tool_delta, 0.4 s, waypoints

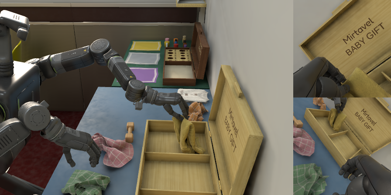R -208 589 692, 0 100 0, 95 0 31, 42, tips 15 18 124, 21 75 125, 4 75 125, -12 76 121, -28 78 109. L 141 610 977, 56 82 -7, -81 57 11, 0, tips 19 -40 124, 19 -56 127, 3 -49 125, -13 -47 121, -27 -49 109. Base. Camera 1561, -1 47 88, 100 1 0

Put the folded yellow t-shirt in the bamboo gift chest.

R499500500t500500500i500500499m500500500r500500500l500500500 L504591511480503506500t500468483i500523490m501508495r500500500l500500500 B500500500
